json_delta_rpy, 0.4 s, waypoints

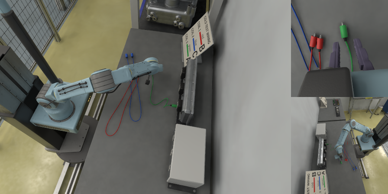R 561 356 56, -13 55 -83, 98 21 -1, 28. Base. Camera 684 -445 1061, -10 50 -86, 98 19 0

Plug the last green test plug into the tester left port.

{"arm": {"position": {"x": -4.0, "y": 29.5, "z": -39.1}, "rotation": {"roll": -0.1, "pitch": -0.4, "yaw": 0.6}}, "base": {"forward": 0.0, "left": -0.2, "turn_left": 0.0}}
